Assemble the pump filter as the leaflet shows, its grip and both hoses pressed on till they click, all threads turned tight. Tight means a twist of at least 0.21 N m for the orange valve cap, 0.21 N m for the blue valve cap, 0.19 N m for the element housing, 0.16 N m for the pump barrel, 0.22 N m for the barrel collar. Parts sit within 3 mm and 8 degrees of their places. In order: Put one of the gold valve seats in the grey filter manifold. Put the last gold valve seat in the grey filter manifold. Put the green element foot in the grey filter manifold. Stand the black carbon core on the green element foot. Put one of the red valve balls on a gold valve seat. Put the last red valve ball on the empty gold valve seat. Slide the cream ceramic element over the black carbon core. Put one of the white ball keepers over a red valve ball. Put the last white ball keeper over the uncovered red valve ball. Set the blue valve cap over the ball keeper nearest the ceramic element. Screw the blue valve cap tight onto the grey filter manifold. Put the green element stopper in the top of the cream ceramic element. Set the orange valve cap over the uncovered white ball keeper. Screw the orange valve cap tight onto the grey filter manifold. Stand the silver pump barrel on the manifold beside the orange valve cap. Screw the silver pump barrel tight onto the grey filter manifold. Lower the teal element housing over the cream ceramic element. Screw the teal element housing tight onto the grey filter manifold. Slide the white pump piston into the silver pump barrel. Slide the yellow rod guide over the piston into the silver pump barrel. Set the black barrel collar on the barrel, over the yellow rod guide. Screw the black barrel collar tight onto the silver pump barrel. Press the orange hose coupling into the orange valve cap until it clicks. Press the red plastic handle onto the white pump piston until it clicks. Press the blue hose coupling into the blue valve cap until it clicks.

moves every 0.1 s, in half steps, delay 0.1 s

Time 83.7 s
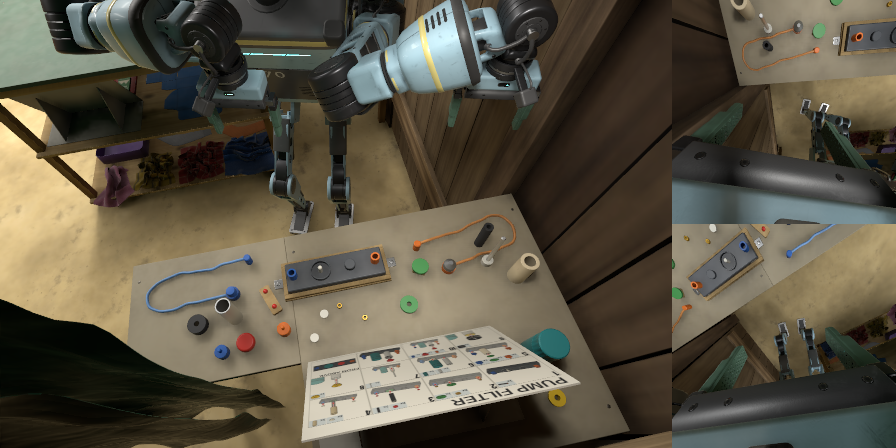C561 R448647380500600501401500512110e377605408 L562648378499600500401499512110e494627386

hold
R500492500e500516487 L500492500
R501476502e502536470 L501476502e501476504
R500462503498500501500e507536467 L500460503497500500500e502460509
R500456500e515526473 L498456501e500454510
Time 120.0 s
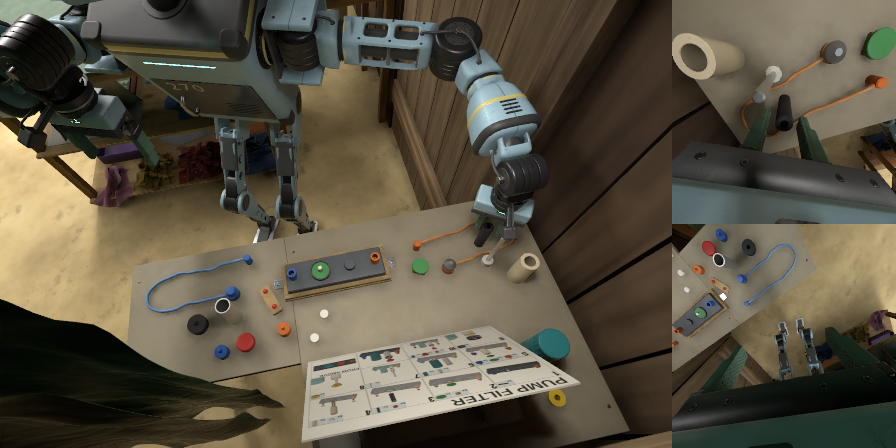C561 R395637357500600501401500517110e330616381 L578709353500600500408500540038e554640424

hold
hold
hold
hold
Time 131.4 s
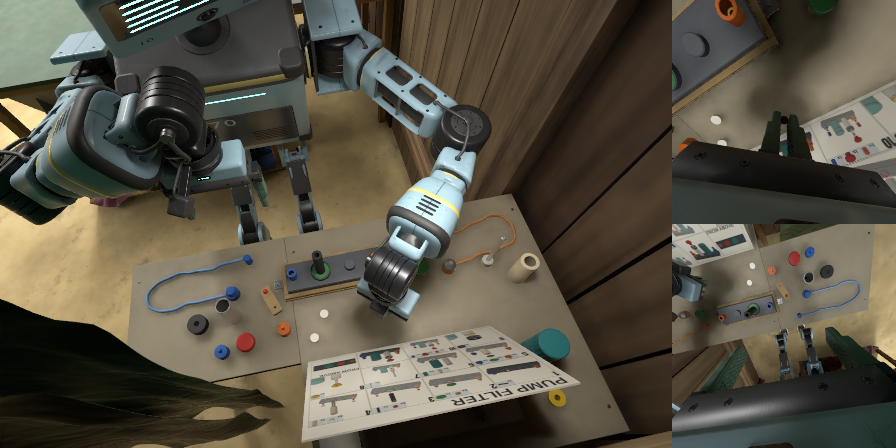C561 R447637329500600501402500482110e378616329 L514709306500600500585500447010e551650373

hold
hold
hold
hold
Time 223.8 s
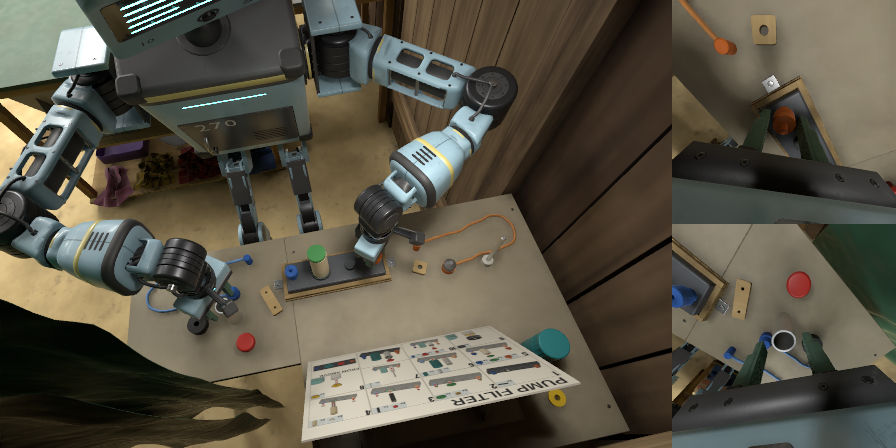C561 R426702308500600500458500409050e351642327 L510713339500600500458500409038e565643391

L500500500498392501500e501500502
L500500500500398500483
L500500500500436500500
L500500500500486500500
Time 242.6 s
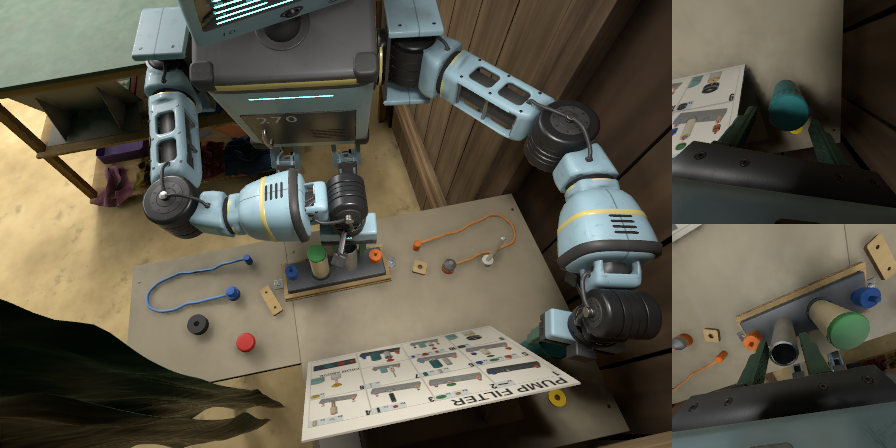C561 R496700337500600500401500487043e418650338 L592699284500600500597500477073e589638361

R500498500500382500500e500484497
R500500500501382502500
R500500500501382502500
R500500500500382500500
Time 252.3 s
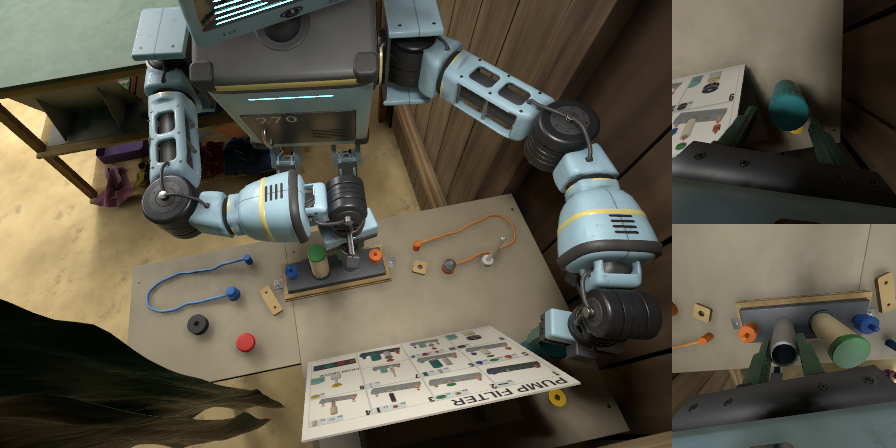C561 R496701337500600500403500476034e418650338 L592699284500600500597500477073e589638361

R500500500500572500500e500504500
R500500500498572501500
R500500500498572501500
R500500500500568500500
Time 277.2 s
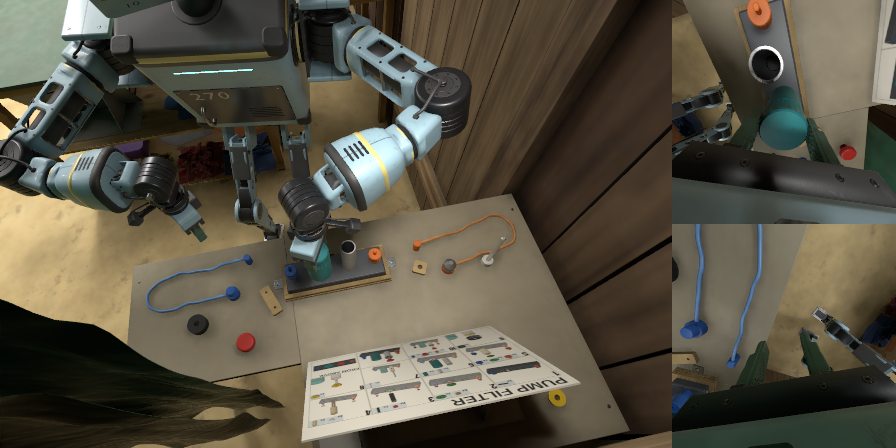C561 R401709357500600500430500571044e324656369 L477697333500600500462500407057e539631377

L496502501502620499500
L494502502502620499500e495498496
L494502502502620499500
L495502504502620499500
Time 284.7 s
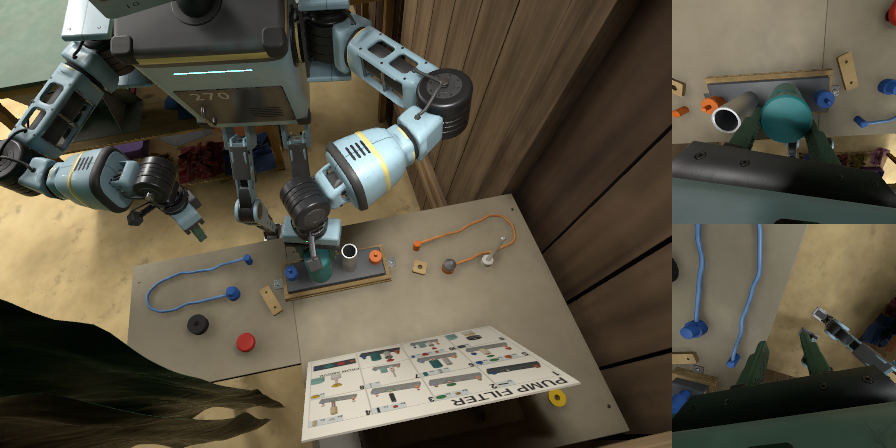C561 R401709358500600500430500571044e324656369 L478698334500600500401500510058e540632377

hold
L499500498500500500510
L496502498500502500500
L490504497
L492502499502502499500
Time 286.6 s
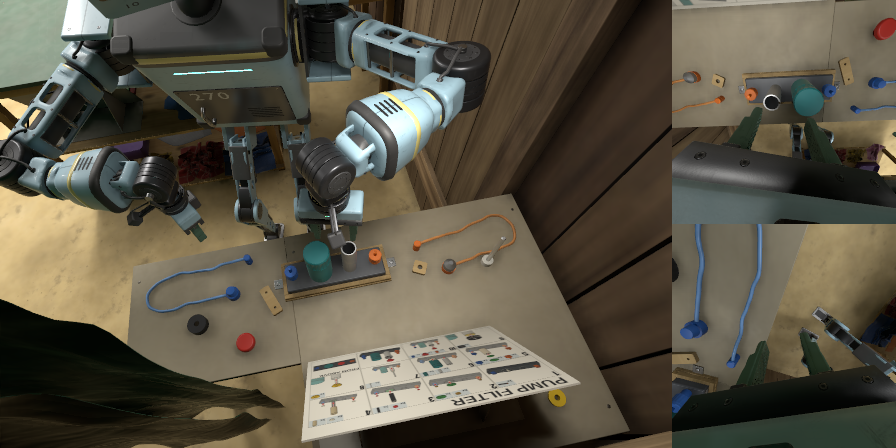C561 R401709358500600500430501571044e324656369 L492674334500600500400500506060e548624387

L623512506500470500491e549518563
L625516507502474499500e542518561
L625516507502476499500
L623516506500476500500
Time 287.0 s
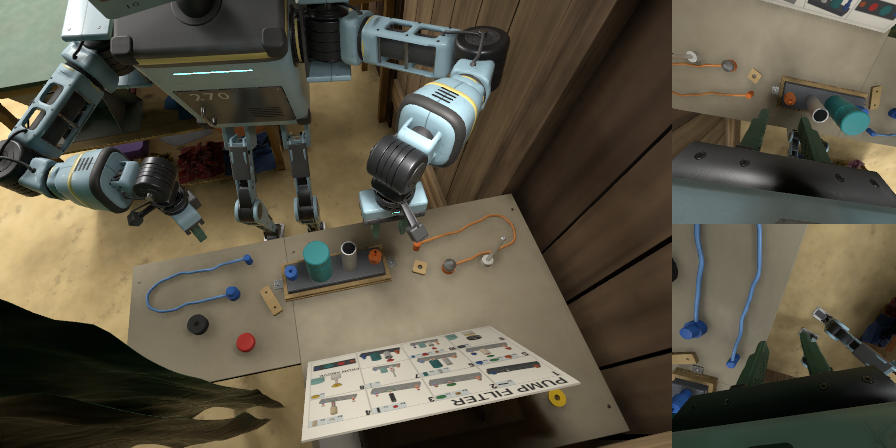C561 R401710358500600500430500571044e324656369 L519676336500600500402500482042e559627401

L623516506500476500492
L623516506499476498500
L622516507499474498491
L622520507500468500500
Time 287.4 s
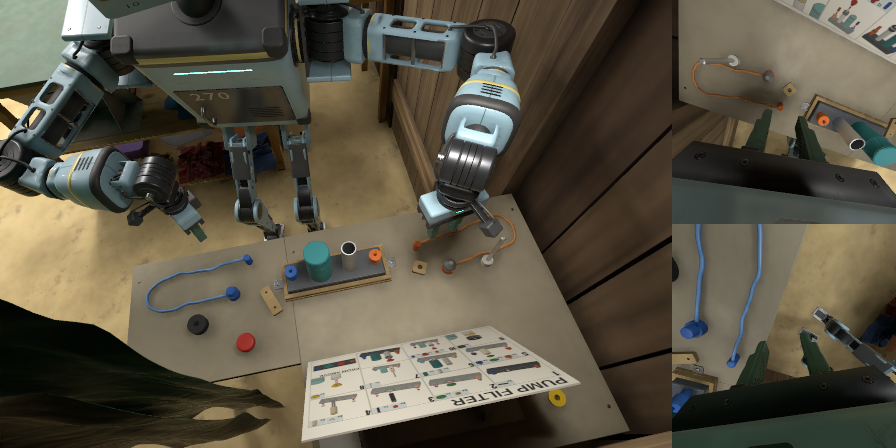C561 R401709358500600500430501571044e324656369 L546679337499600500406499465034e565632411

L619526507500464500500
L608538505500476497500
L589546504e502502503
L552544502e500502500
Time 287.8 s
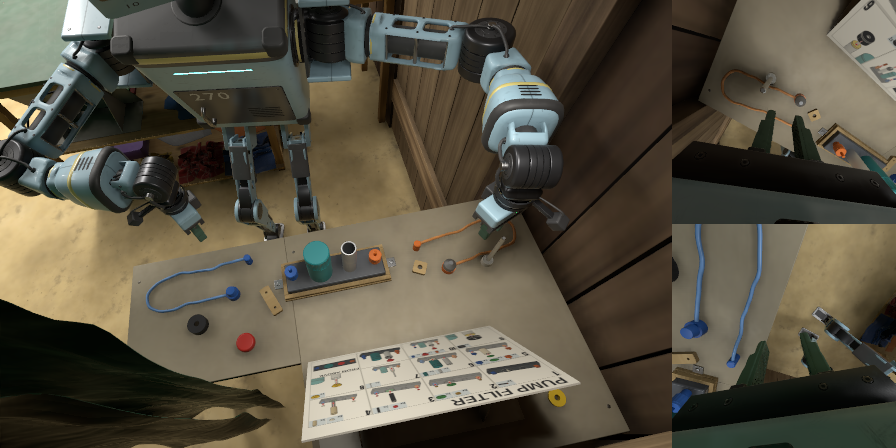C561 R401709358500600500430501571044e324656369 L571685339499600500417499445025e567635415

L522536498
L504522499
hold
L500500500
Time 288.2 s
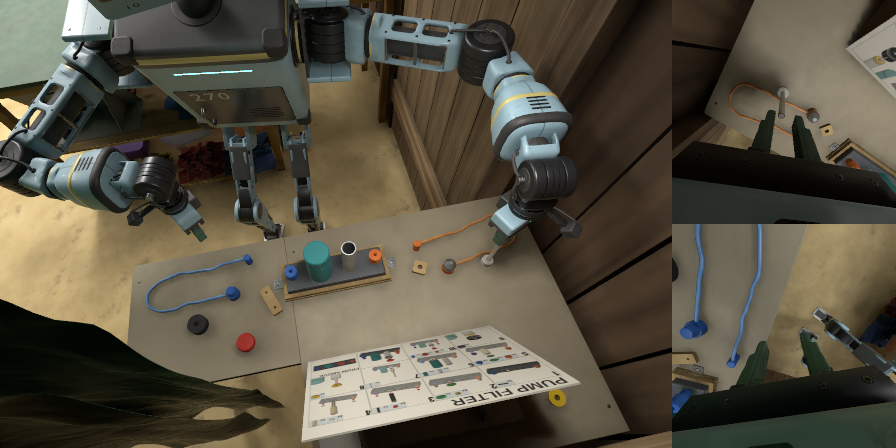C561 R401709358500600500430500571044e324656369 L578693339500600500417500445025e567635415

hold
hold
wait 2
L500512500
L501526502
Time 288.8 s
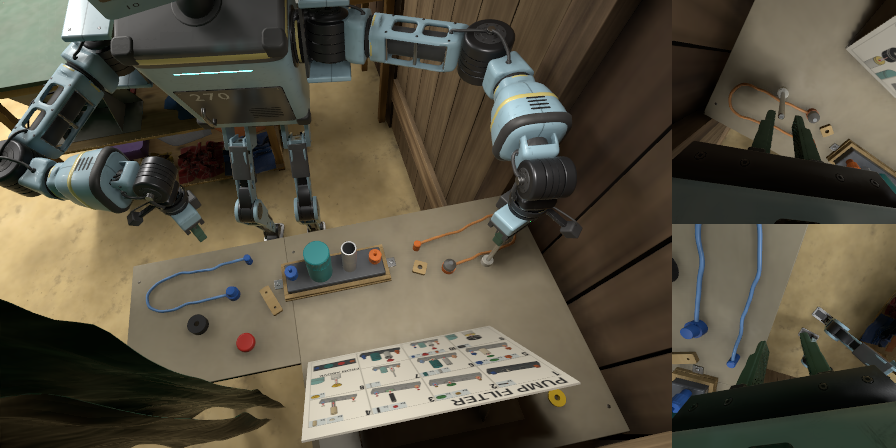C561 R401709358500600500430500571044e324656369 L578693339500600500417500445025e567635415

L503538500
L503542500
L500536500
L500524500498500501475
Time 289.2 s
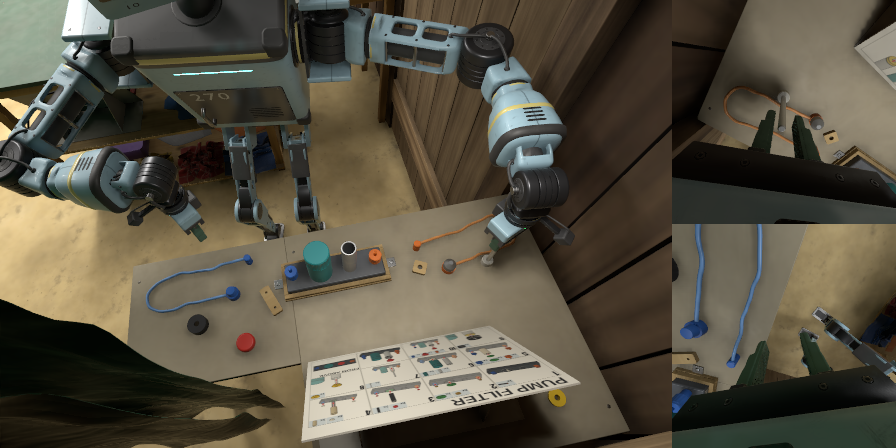C561 R401709358500600500430500571044e324656369 L579701340500600500417500445025e567637415

L500512500
L501504502500500500500
hold
L500498500
L497484500
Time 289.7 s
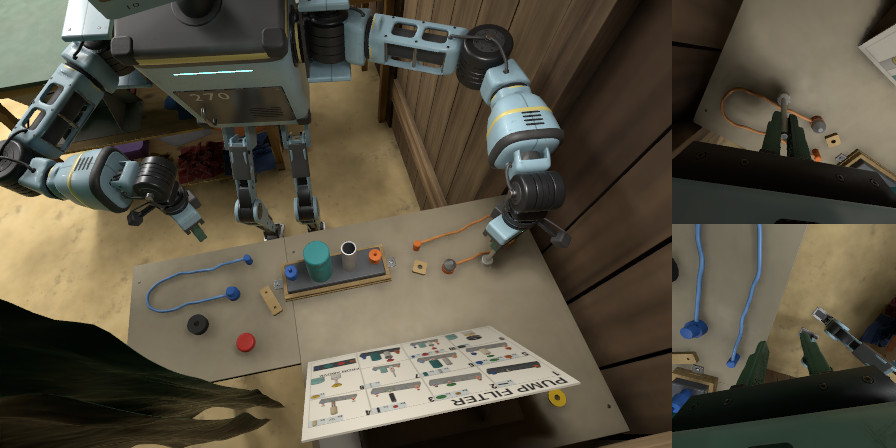C561 R401709358500600500430501571044e324656369 L579703340500600500417500445009e567638415

L489466499500498500500
L460452498
L429446497
L405444498500510500500
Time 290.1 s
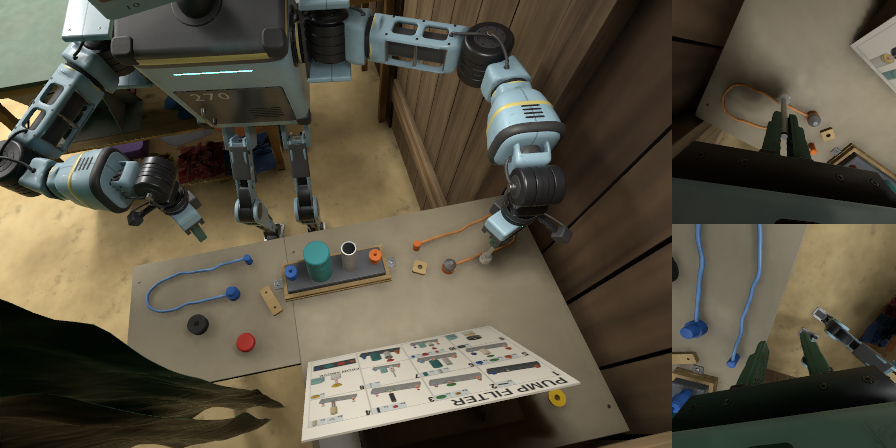C561 R401709358500600500430500571044e324656368 L575697339500600500417500444009e567637416

L392448498501518502500
L388452496501518502500e494478482
L385454495501516502500
L386454497500514500500
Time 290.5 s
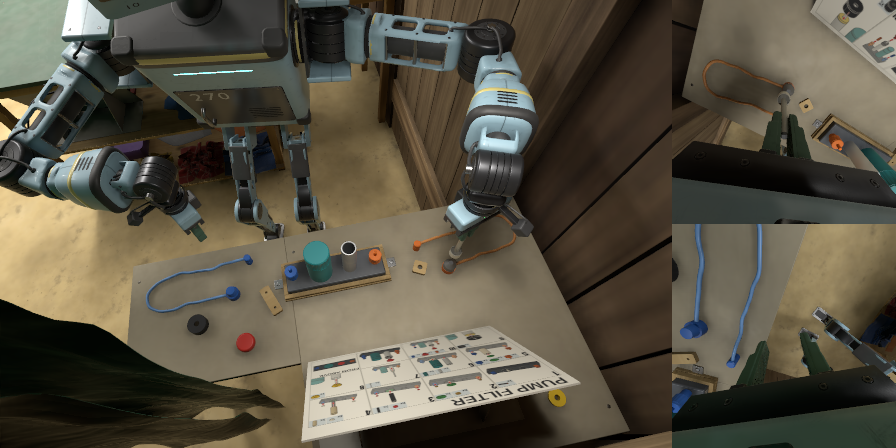C561 R401709358500600500430500571044e324656369 L553686339500600500412500453009e566634414

L386456497500514500500
L386454497501514502500
L385456495501514502500
L385458495501516502500e465468448
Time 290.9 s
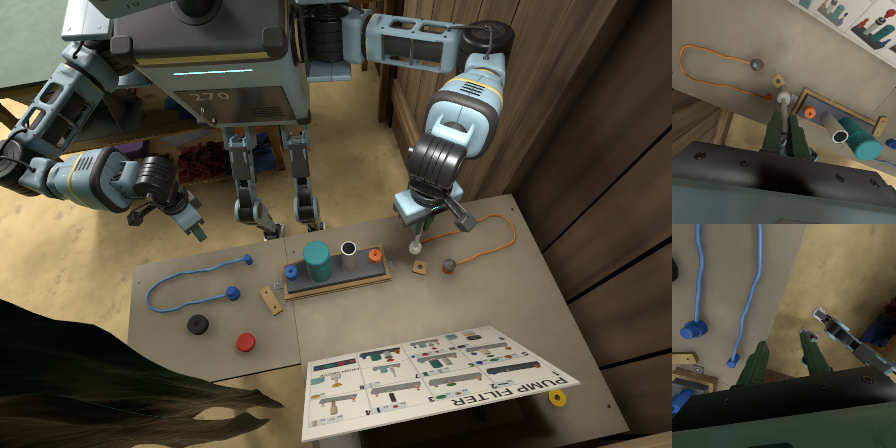C561 R401709358500600500430500571044e324656369 L528676338500600500407500462009e562629406

L386458497498518501500e460466445
L392466498498516501500e457468447
L405478498500510500500
L435496497
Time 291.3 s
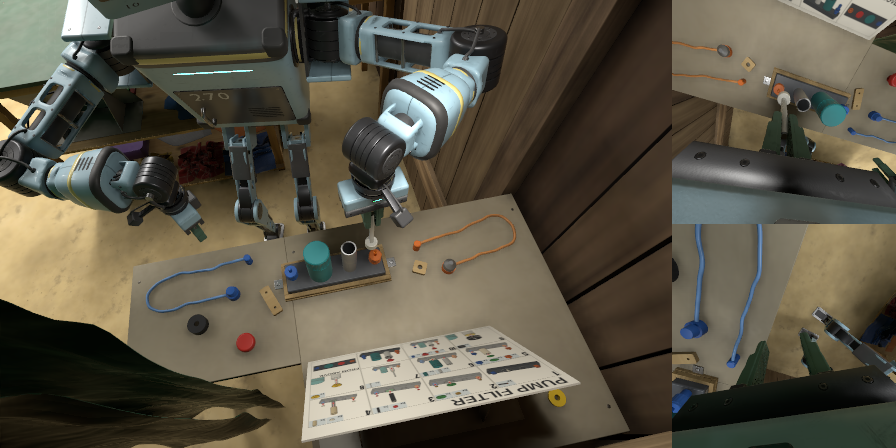C561 R401709357500600500430500571044e324656368 L504667337500600500403500474009e554623394

L463508498
L486514501
hold
L500500500
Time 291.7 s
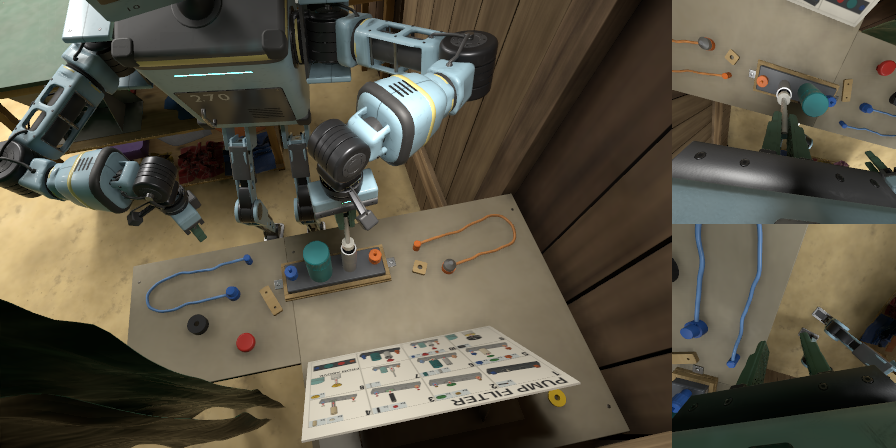C561 R401709357500600500430500571044e324656368 L494668337500600500403500475009e549621389

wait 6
L502500499
hold
hold
hold
L502502499
L502506496
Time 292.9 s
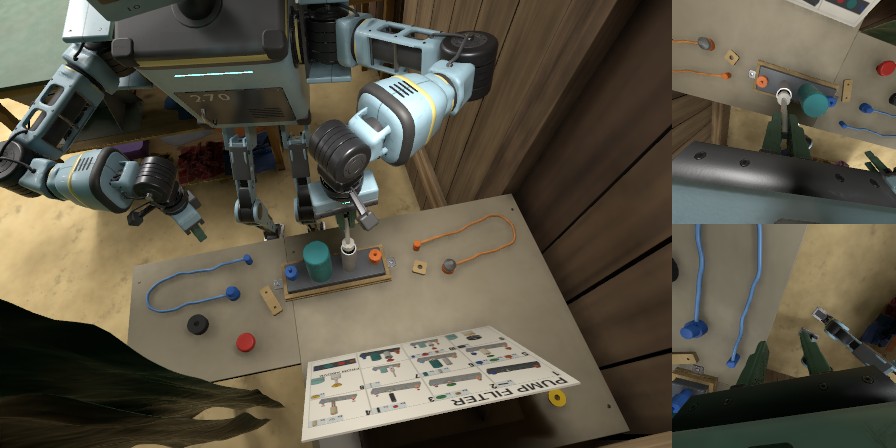C561 R401709358500600500430500571044e324656368 L494668337500600500403500475009e550621389

L502510496
L502516499
L500528500
L500538500
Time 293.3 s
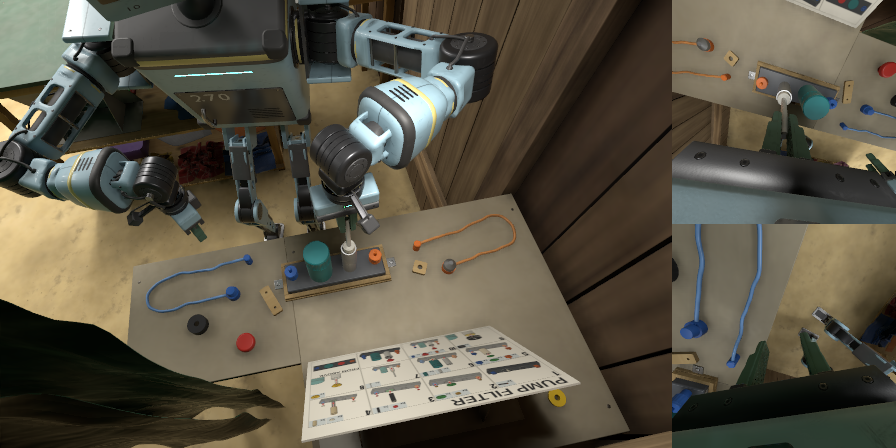C561 R401709357500600500430500571044e324656368 L495670336500600500403500475009e550622389

L500550500
L500556500
L500560500498502501500
L500558500e503516500
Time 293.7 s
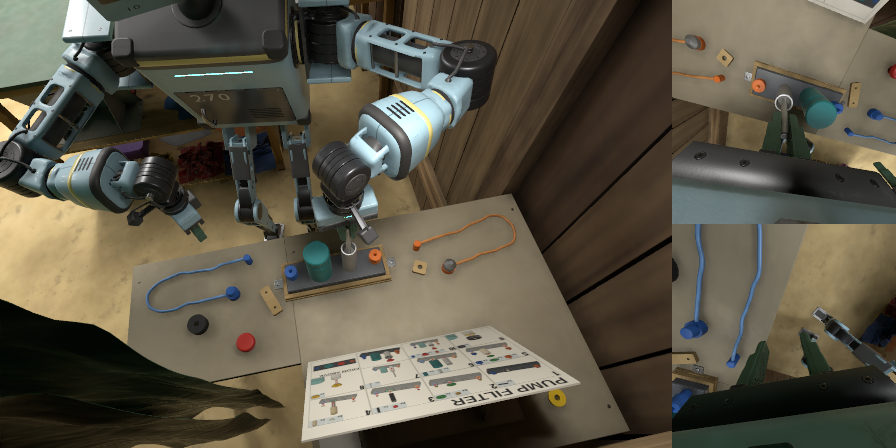C561 R401709358500600500430500571044e324656368 L495680336500600500403500475009e550627388

L500548500
L500536500500500500500
L500522500
L500506500
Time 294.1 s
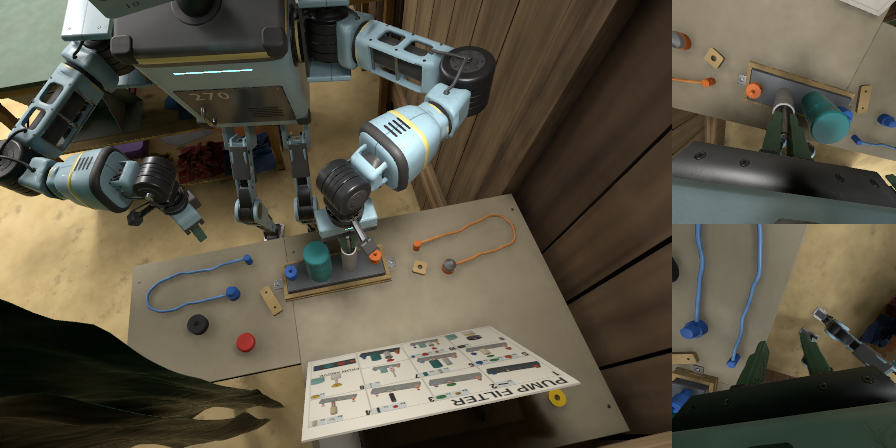C561 R401710358500600500430500571044e324656369 L495691336500600500403500476009e551630388

hold
hold
L500500500500498500511
hold
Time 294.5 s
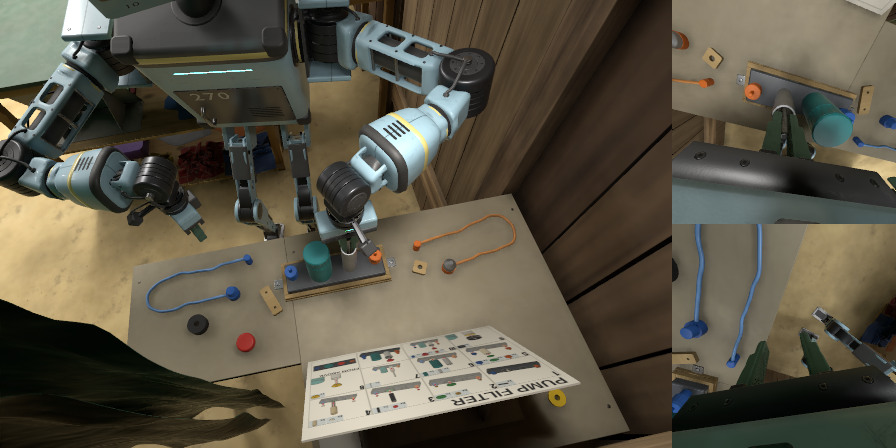C561 R401709358500600500430500571044e324656369 L495692336500600500403500476009e551631388

hold
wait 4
L500496500
L500484500
L500468500
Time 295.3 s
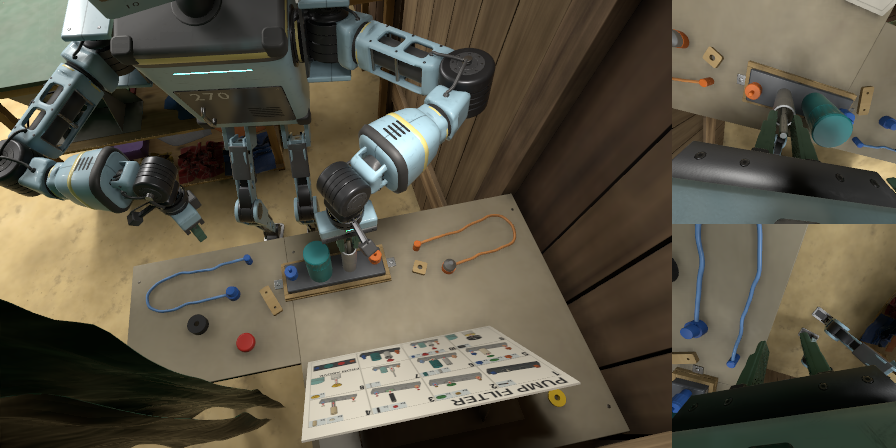C561 R401709357500600500430500571044e324656369 L495691336500600500403500475020e551631388

L502442499
L510428500
L542442505
L579472510
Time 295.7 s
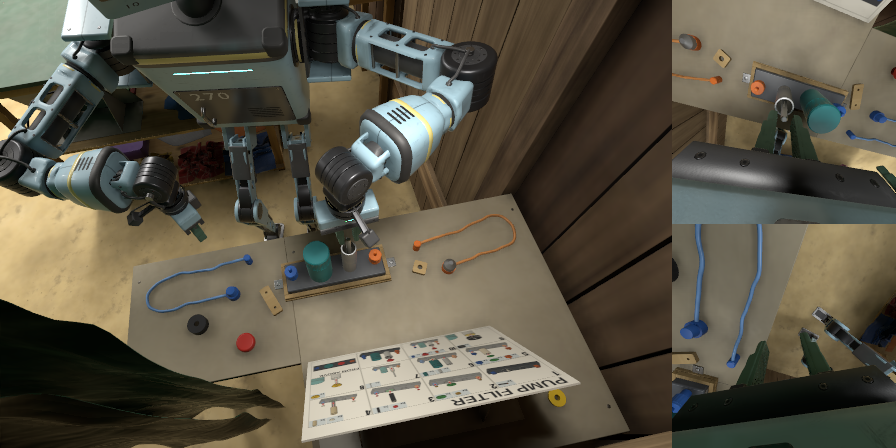C561 R401709357500600500430500571044e324656369 L495680336500600499403499475020e551627389

L594508511e542510554
L587534511
L559544508502500499500
L532540506
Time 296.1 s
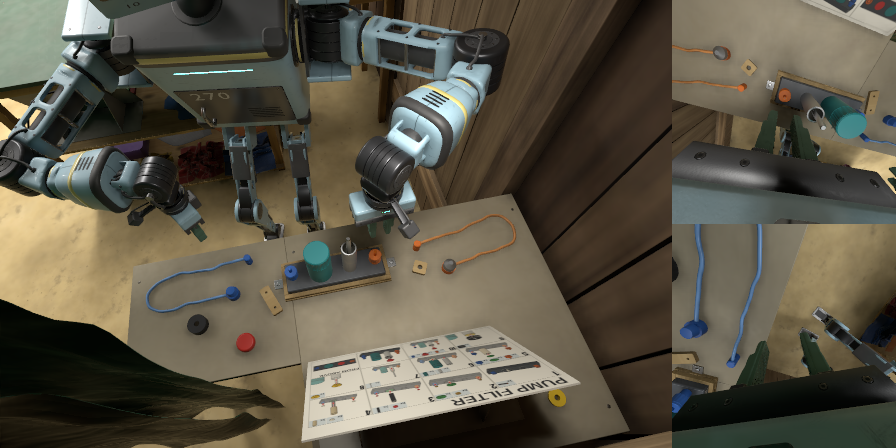C561 R401709358500600500430500571044e324656369 L513680338499600499403499475020e559629400

L513524500
L503508500500500500500
L500502500
hold
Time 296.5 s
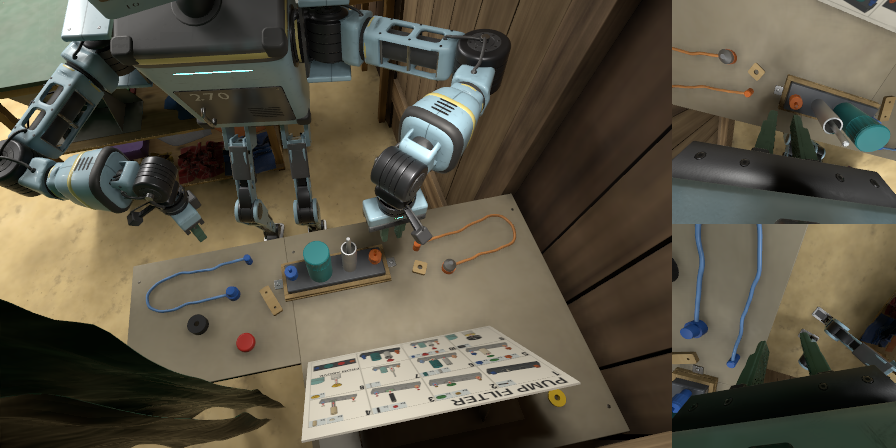C561 R401709357500600500430500571044e324656369 L517686339500600500403500475020e561631402

hold
B500502496
B501507490
B502513483
B502518477
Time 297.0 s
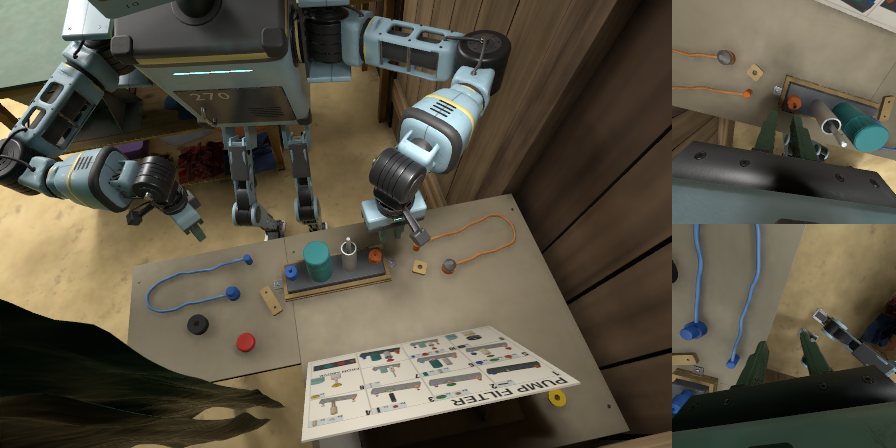C561 R400709358501600500431501572044e324656370 L517685338500600500403500476020e561631400

B503522471
B503526466
B504529461
B505532457
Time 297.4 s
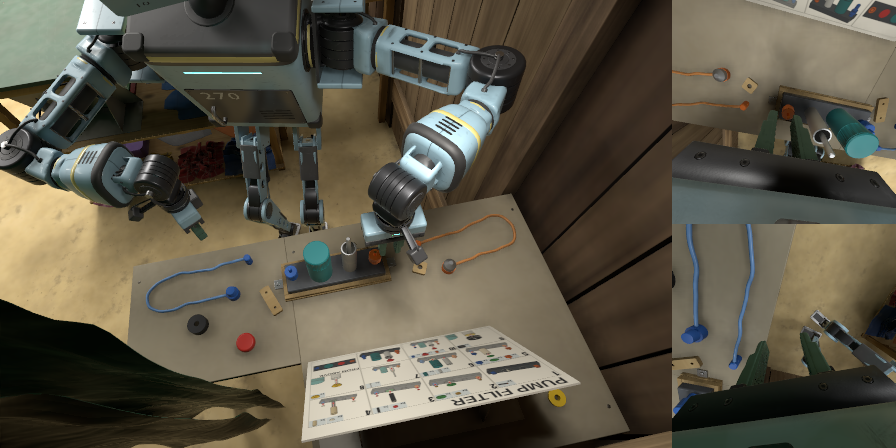C561 R402709359500600500437501578044e326656377 L516686329500600500401500484020e565631388

B505534454
B505536452
B505537451
B506537451
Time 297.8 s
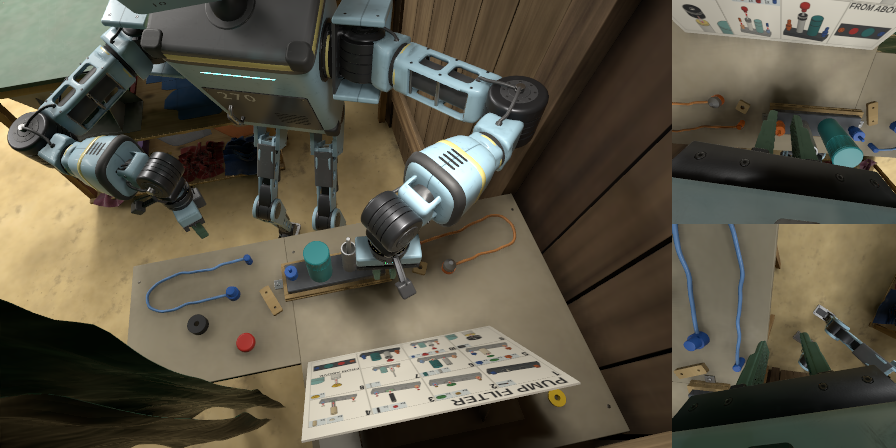C561 R403709360500600500448501585044e331656389 L512686315500600500400500498020e569631367

B506536452
B505534453
B504532456
B504530460
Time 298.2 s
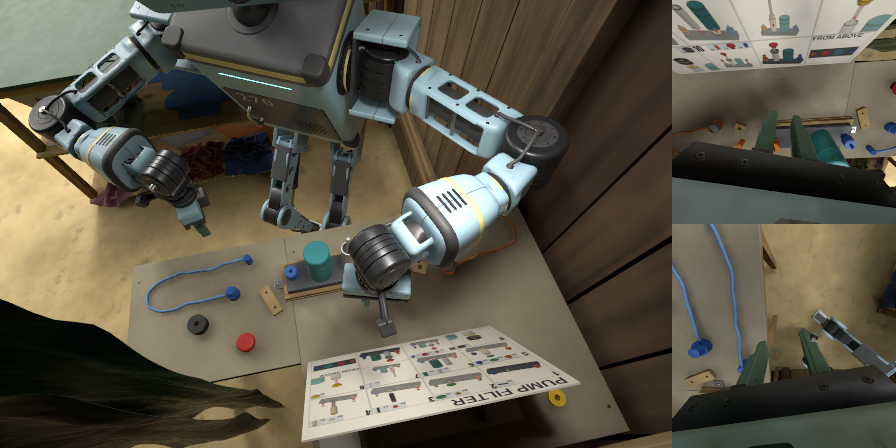C561 R405709362500600500461500592044e338656401 L506686301500600500401500513020e570631344

B504527465
B503522470
B502518476
B502513482
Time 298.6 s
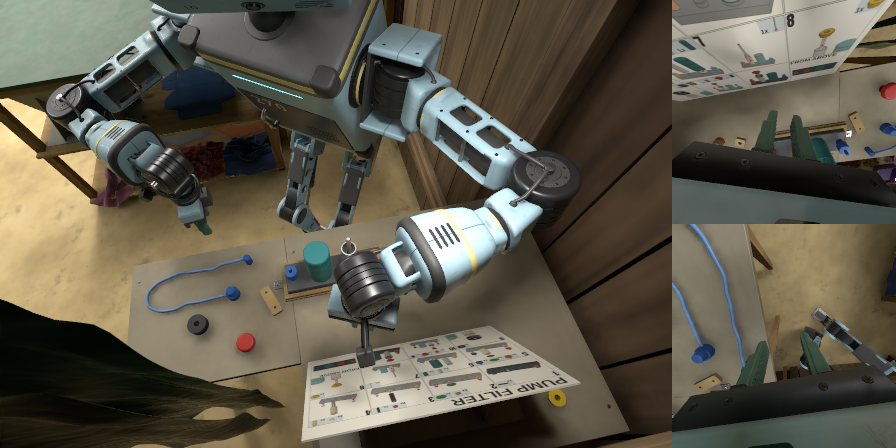C561 R407709363500600500471500596044e344656409 L501686291500600500403500523020e568631327

B501508489
hold
hold
hold
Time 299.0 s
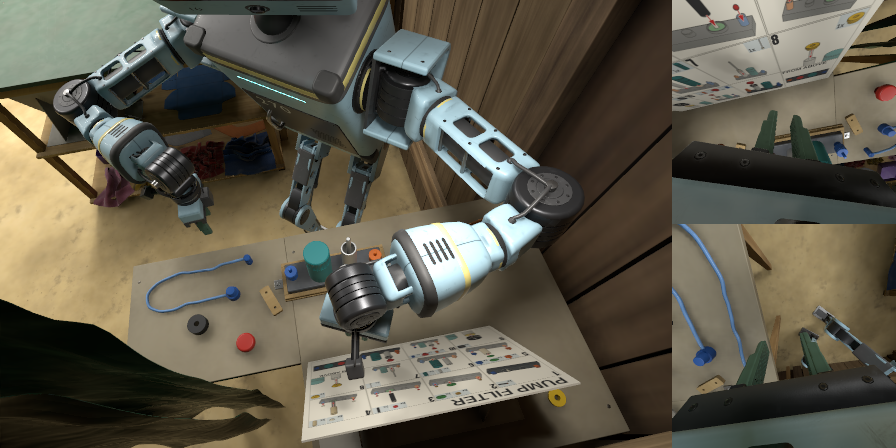C561 R407709363500600500475500597044e346656411 L498686288500600500404500527020e567631321

L503478500
L513456497
L542442495
L569442495500492500500
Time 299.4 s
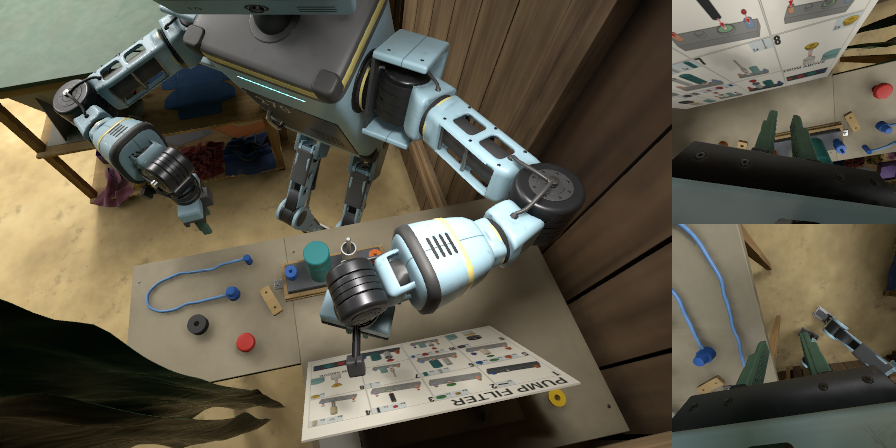C561 R407709363500600500475500597044e346656411 L499681288500600500404500527020e568630322

L564462494498460501500
L542484495497424500500
L530494497497406500500
L528496496497402500510e514500515
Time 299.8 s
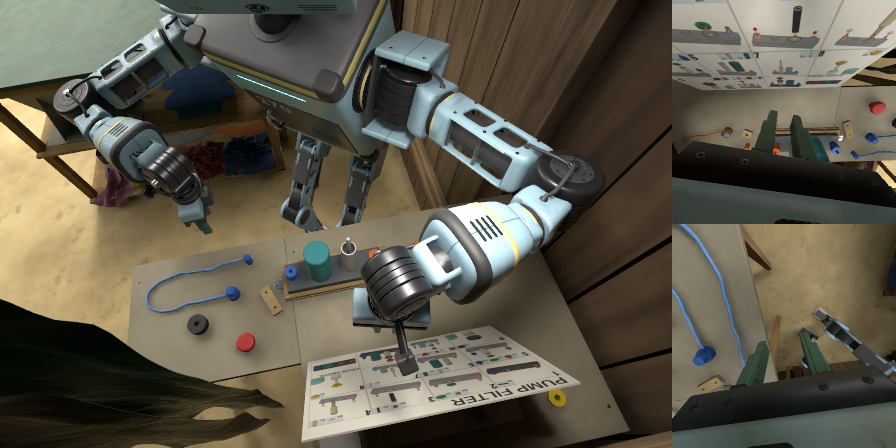C561 R407709363500600499475501597044e346656411 L512673287500600499400500498020e576630328

L530496497497402500500e515496513
L533496497496402498500e515500513
L540498497496402498500e517504515
L545500496499402498500e518506517
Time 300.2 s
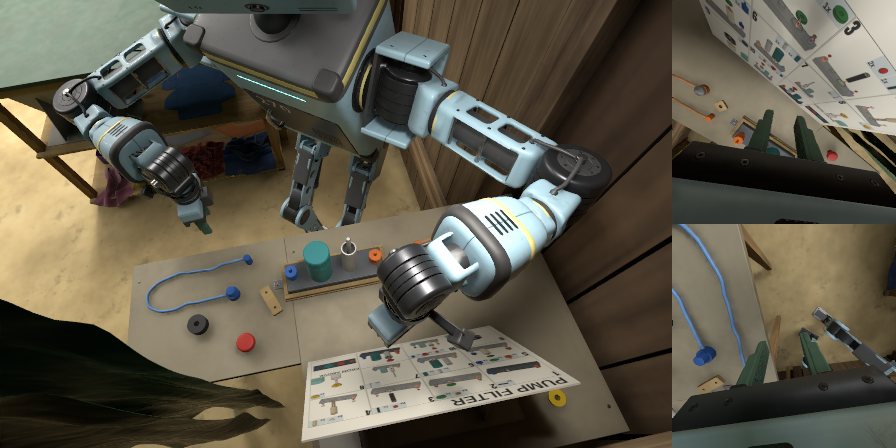C561 R407709363500600499475501597044e346656411 L518672287502600498427500432030e579630330

L550498496499402498500
L554500498498402497500
L558502496498402497500
L558502496500402497500
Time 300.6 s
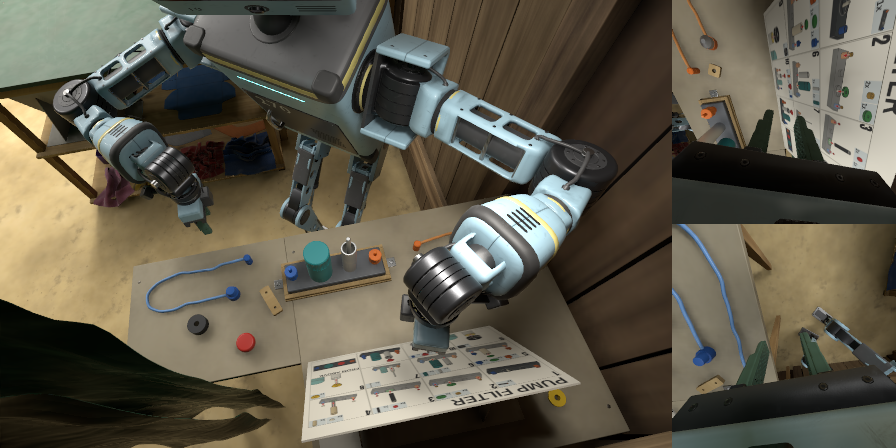C561 R407709363500600500475500597044e346656411 L529672286505600500492500400030e584632334

L559502498500402497500
L558500496500402497510
L558500496500402497500
L556502497502402499500
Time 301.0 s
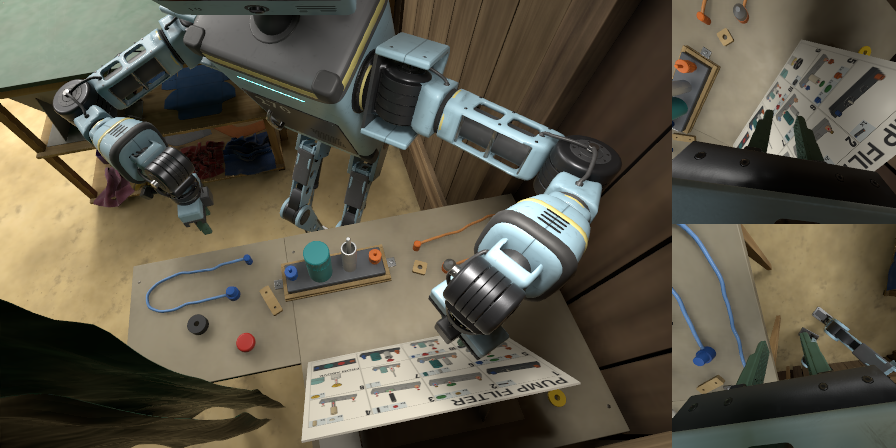C561 R407709363500600500475501597044e346656411 L542672285506600505561500421031e588635339

L556502497502402499500
L556500497502404499500
L555500496502404499500
L555502496502402499500
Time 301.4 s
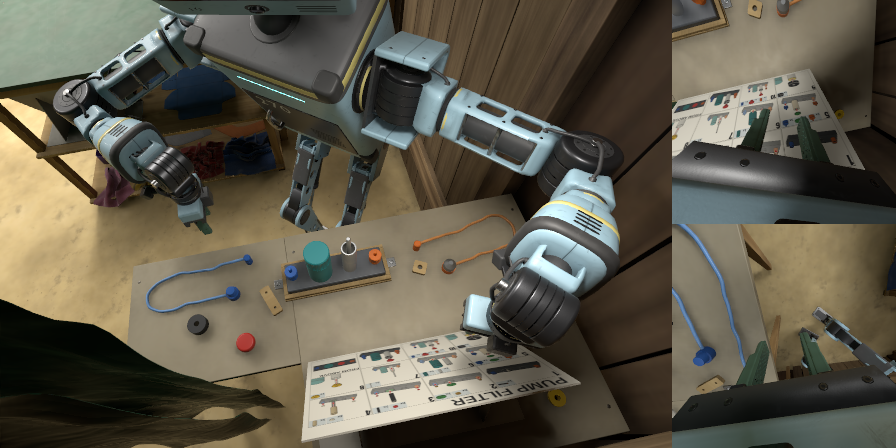C561 R407709363500600500475501597044e346656411 L554672285501600509598500482040e592637343

L555502496503402500500
L555502496501402502500
L556500494501402502500
L555500493501402502500e513512520
